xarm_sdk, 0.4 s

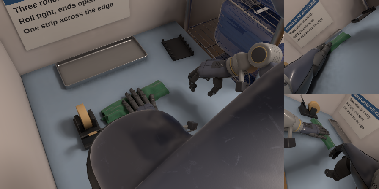R 398 -153 921, 10 9 -99, 76 63 14, 40, tips 15 19 125, 23 74 126, 7 74 125, -10 40 66, -22 39 59. L 460 28 804, 49 -3 -87, -87 -1 -49, 30, tips 56 -104 74, 27 -144 96, 4 -153 102, -17 -145 97, -40 -124 84. Base. Camera -54 265 1643, 57 -25 -78, -44 -90 -3
right.set_servo_cartesian([398.2, -153.0, 921.4, 172.2, -0.2, 129.6])
right.set_gripper_position(355)
right.move_thumb(14.8, 19.3, 124.7)
right.move_index(23.3, 74.5, 125.7)
right.move_middle(6.5, 74.4, 125.1)
right.move_ring(-9.9, 40.1, 65.9)
right.move_little(-21.7, 39.2, 59.3)
left.set_servo_cartesian([460.2, 27.7, 803.6, -150.3, -1.6, -90.3])
left.set_gripper_position(263)
left.move_thumb(55.7, -104.0, 74.2)
left.move_index(26.7, -144.5, 95.6)
left.move_middle(4.3, -153.1, 102.1)
left.move_ring(-17.4, -144.8, 97.4)
left.move_little(-40.1, -123.9, 83.9)
base.move(0.0, 0.0, 0.0)

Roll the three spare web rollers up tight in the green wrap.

right.set_servo_cartesian([398.8, -153.0, 921.2, 172.2, -0.3, 129.6])
right.set_gripper_position(356)
right.move_thumb(15.0, 19.2, 124.7)
right.move_ring(-10.0, 40.1, 66.4)
right.move_little(-21.5, 39.2, 59.2)
left.set_servo_cartesian([465.4, 27.8, 807.5, -149.7, -1.3, -90.2])
left.set_gripper_position(253)
left.move_thumb(55.5, -104.4, 74.5)
left.move_index(27.6, -142.0, 98.3)
left.move_ring(-17.6, -145.0, 97.4)
left.move_little(-40.0, -123.0, 86.2)
base.move(-0.1, -0.1, 0.0)
